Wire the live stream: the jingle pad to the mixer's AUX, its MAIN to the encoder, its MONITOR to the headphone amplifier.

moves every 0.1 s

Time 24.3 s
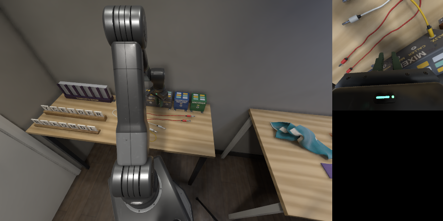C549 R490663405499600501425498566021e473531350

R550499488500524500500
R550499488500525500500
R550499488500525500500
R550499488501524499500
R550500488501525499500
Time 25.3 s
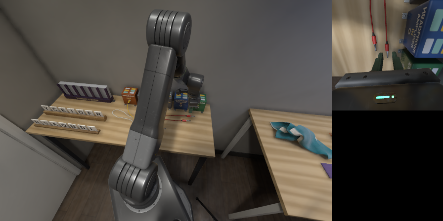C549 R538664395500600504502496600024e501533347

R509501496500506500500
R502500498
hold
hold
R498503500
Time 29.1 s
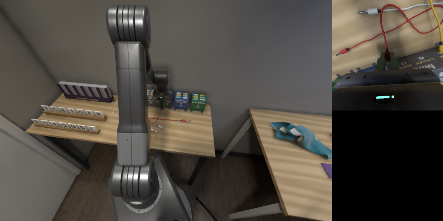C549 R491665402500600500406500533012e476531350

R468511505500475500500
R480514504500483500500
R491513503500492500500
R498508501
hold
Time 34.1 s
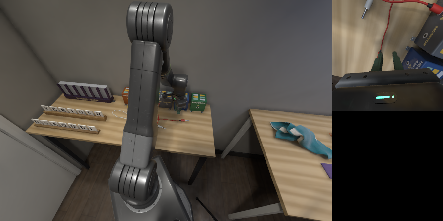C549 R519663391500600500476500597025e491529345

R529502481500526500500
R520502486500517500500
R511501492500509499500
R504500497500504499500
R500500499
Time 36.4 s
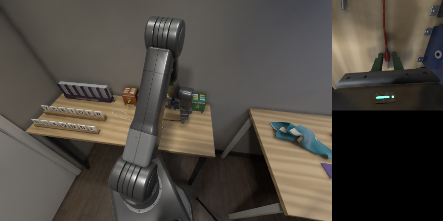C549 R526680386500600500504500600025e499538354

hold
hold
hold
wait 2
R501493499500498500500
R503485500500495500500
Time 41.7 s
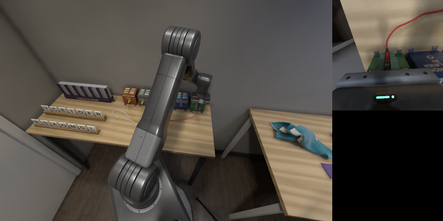C549 R552671405500600500401500512012e510545356

hold
hold
hold
hold
R500499499
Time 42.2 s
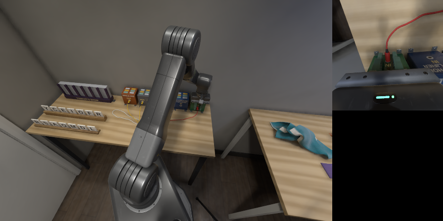C549 R552671404500600500401500512025e510545356

R500496499500500500500
R499490498
R493484492500505500500
R482481483500513500500
R471484477500522500500
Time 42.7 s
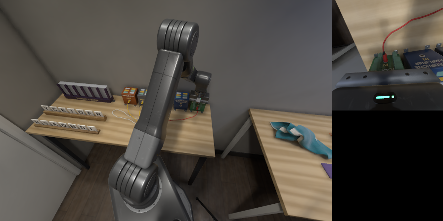C549 R547665400500600500403500525025e508540352

R463491476500530500500
R459497478500535500500
R458499479500536500500
R458499480500536500500
R458499480500537501500
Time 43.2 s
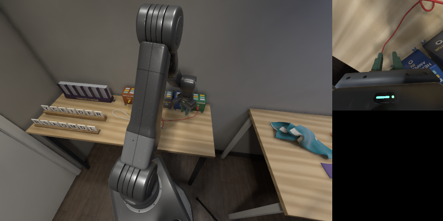C549 R526664389501600500437500578025e496530345

R458499480500537501500
R458500480500537500500
R458500481500537500500
R458500481500537500500
R459501480500536500500
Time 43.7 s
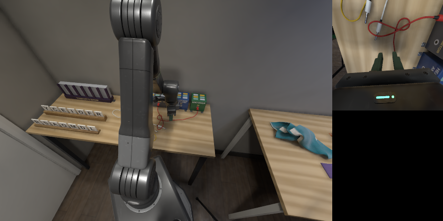C549 R504664378501600500501500600025e483524340

R461502480500535501500
R467502483500530501500
R477502488500521500500
R487502493500512500500
hold
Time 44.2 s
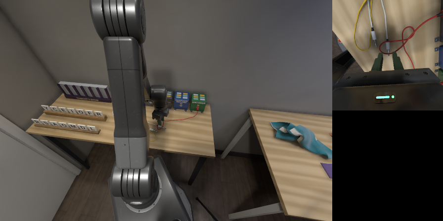C548 R491665372501600500540500592025e475522337

R499500499
hold
R500499499501501500500
R500499499
R500499499500500500500
R502501499
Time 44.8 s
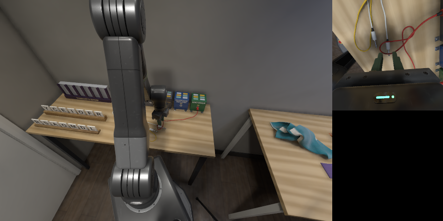C548 R491665372500600500540500592025e475522337

R507503497
R513508495500499500500
R518515493
R516522493
R508525496
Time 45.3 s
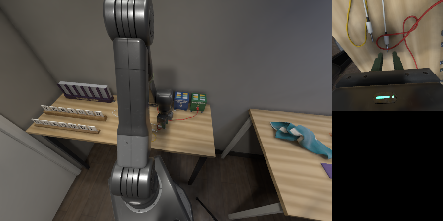C548 R498671370500600500539500592025e479526343

R501523499
R497517501
R493510502
R489504503
R487501505
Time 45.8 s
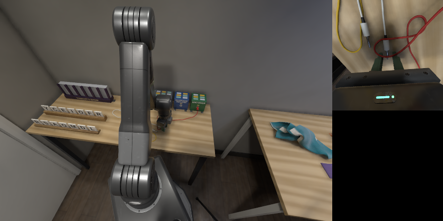C549 R496680370500600500539500592025e478532351

R485500506
R486500506
R487500505
R491500503
hold
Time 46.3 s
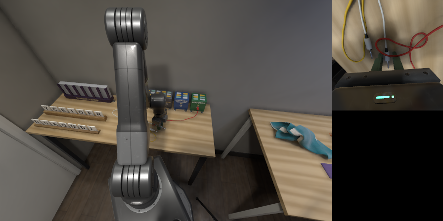C549 R489680373500600500539500592025e473533352

R499499499
R500499499500500500475
hold
hold
hold
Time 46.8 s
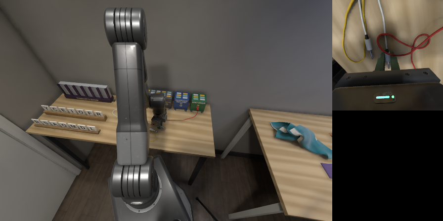C549 R489680373500600500539500592013e473533352

hold
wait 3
R500493501500497500500
R501485503500493500500
R503473507500487500500
R504467510500481500500
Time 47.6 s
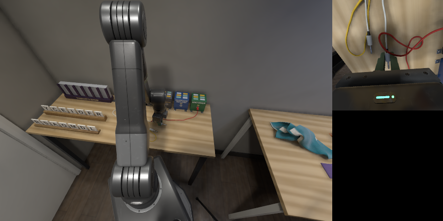C549 R490672376500600500526500597012e474529347

R504471514500475500500
R505481515500471500500
R505489516500470500500
R505494515500470500500
R505497515500469500500
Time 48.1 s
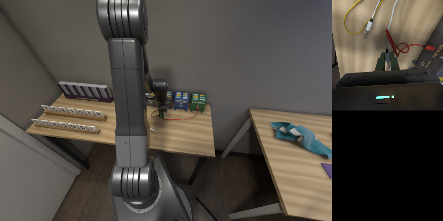C549 R492664384500600500473500596012e475525341

R505499515500469500500
R505500515500469500500
R505500515500469500500
R505500514500469500500
R504500514501470500500
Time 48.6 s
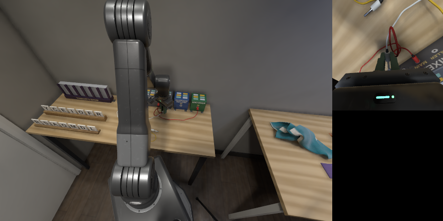C549 R495665393500600500425500566012e477528345

R504500514501470500500
R505501515500469500500
R505506515500469500500
R505511514500471500500
R503514510500480500500
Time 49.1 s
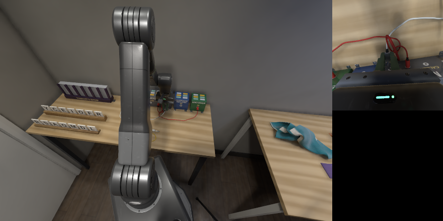C549 R498668401500600500402500518012e479532351

R501514505500490500500
R500508501501496500500
hold
hold
hold
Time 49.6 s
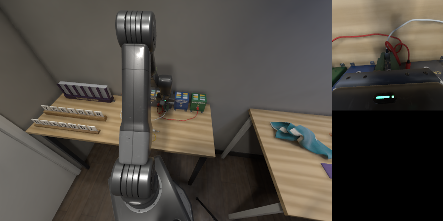C549 R498671402500600501401500512012e479535354

R500500502
R501500505
R501499508
R501499509
R501499510
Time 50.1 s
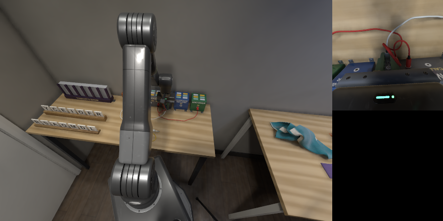C549 R498671406500600500401500512012e479536356

R502499512
R502499513
R502500514
R502500514
R502500514
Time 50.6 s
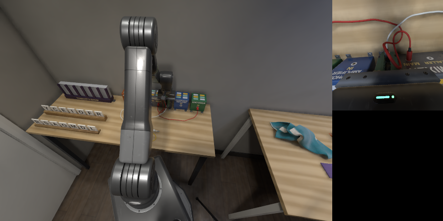C548 R499671412500600499401500512012e480539359

R501500510
hold
hold
R500500505
R500500503
R500499500
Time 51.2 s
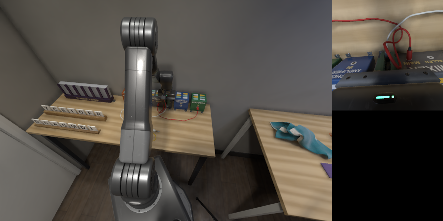C548 R499671412500600499401500512012e480539359

R500499498
hold
R500499498
hold
hold
R500499498500500500513
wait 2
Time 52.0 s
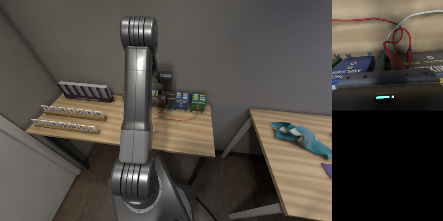C549 R499671411499600500401500512012e480539358

hold
hold
hold
R499496499
R499489498
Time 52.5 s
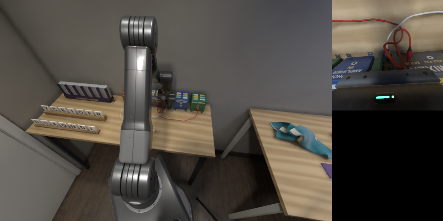C549 R499670411500600500401500512025e480539358

R506480494500502500500
R519474488500506500500
R524475478500514500500
R517482467500525499500
R506490462500534499500
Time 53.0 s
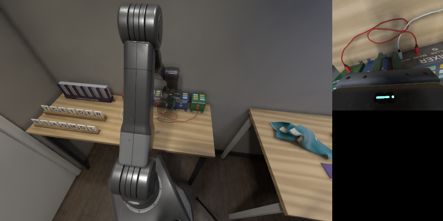C549 R507660400500600500408500539025e483530348

R496496460500537500500
R490500461500538500500
R485501463500538500500
R481502466500538500500
R478503468500538500500
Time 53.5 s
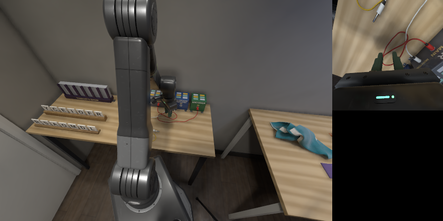C549 R501660381500600500455500589025e481523338

R473505471500538500500
R468506474500539500500
R465507476500538500500
R463507478500537500500
R468506482500532501500
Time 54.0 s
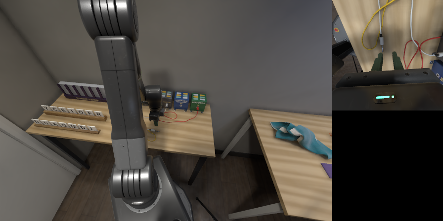C548 R484664368501600500522499598025e471520334

R477505487500523501500
R487503492500513500500
R495501497500505500500
hold
hold
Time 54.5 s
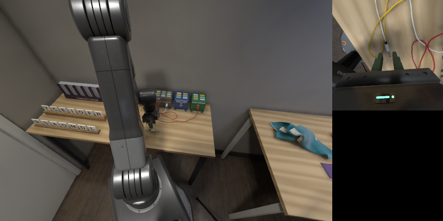C548 R479665366500600500538500593025e467520333

hold
R499507499499496500500
R498515500499491500500
R497524501499488501500
R498529500499487501500
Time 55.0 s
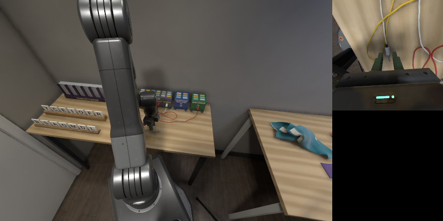C548 R478673366500600499525501597025e466524340

R499526499499491500500
R499517499500497500500
R500508499
hold
hold
R499499499500500500475
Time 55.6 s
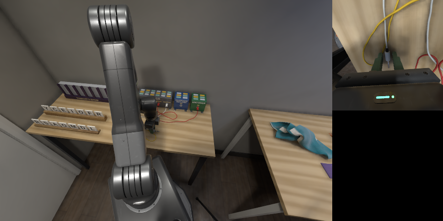C549 R478679366500600498520502598025e465531349

hold
hold
hold
hold
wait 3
R503493501500497500500
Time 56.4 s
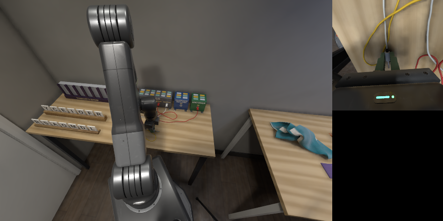C549 R478679366500600498520502598012e464531349

R506484504500494500500
R511472507501488500500
R517465511501481500500
R524470515500475500500
R528482519500471500500
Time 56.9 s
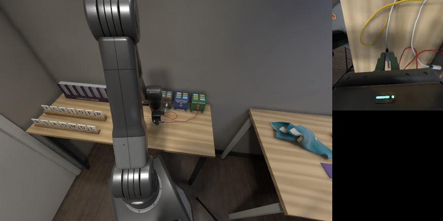C548 R487665372500600499487501599012e471522338

R530493521500469500500
R531498521500468500500
R531500521501468499500
R530500521501468499500
R530500521501468500500
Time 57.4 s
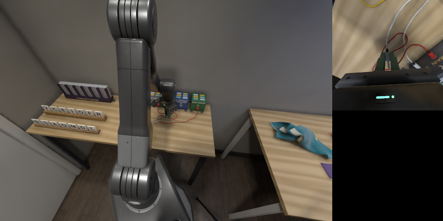C549 R503664384501600499434501575012e481525342

R530501521500467500500
R530500521500468500500
R530501521501468500500
R529504520501469500500
R527508518500471500500
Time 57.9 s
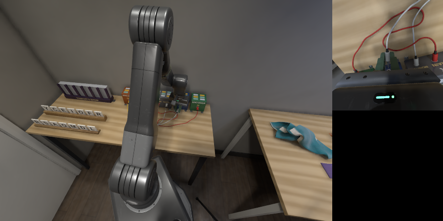C549 R519666396500600500404500526012e490531348

R518512513500480500500
R508513506501490500500
R502508501
R500502499500499499500
hold
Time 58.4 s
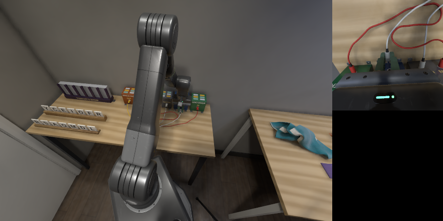C549 R523670399500600500401500512012e494536353

R499499499500500500500
hold
hold
R500499502
R500499505
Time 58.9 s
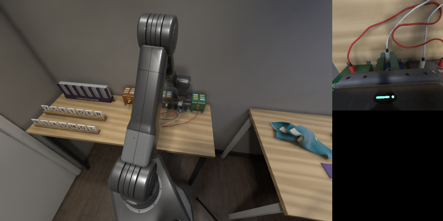C549 R523670399500600500401500513012e494536353

R500499508
R501499509
R501499510
R502500512
R502500513
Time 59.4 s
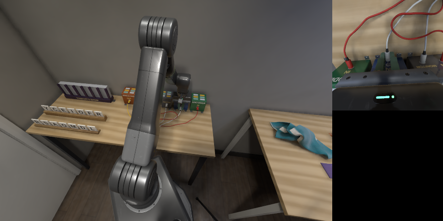C548 R523670405500600499401500512012e494539356

R502499515
R502499515
R502500517
R502500512
R501500508
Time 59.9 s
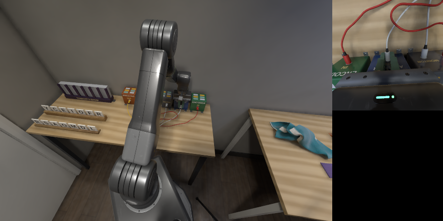C548 R524670409500600498401500512012e494541359

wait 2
R501499506
R500499503
R500499501
R500499499
R499499498
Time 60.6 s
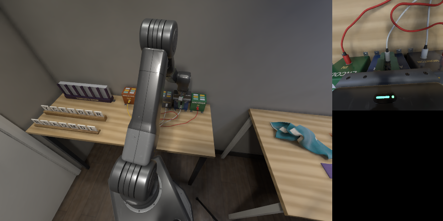C549 R524670408500600499401500512012e494540358

hold
hold
R499499499501500500513
hold
hold
hold
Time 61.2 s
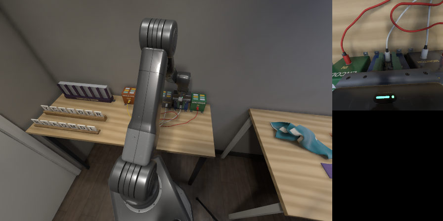C549 R523671408500600500401500512025e494540357

hold
hold
R500495498
R500488497
R499476492
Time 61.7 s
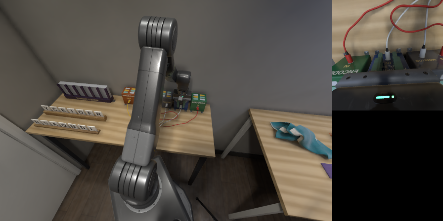C549 R523667407500600500401500512025e494539356

R497463484
R489456479500500500513
R477457478
R466461480500500500532
R458465483
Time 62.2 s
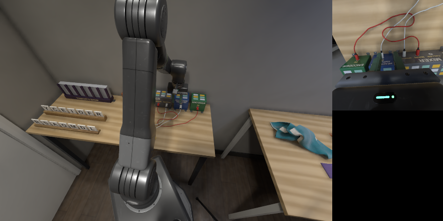C549 R513646397500600501401500513042e486524339

R456468485499500500540
R457470486499500500521
R464475488500500501509
R474483492
R486490495
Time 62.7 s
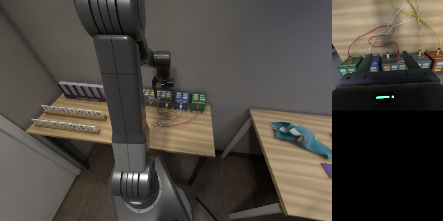C548 R495633392500600500401500513080e477515324

R494496498
hold
hold
hold
hold
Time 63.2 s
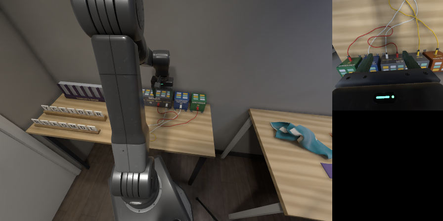C549 R494633392500600500401500513080e476515323

hold
hold
hold
hold
hold
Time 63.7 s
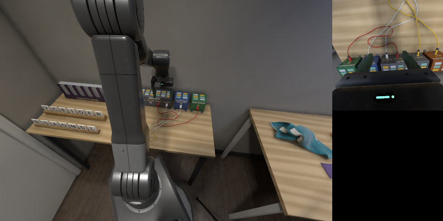C549 R494633392500600500401500513080e476515323

done
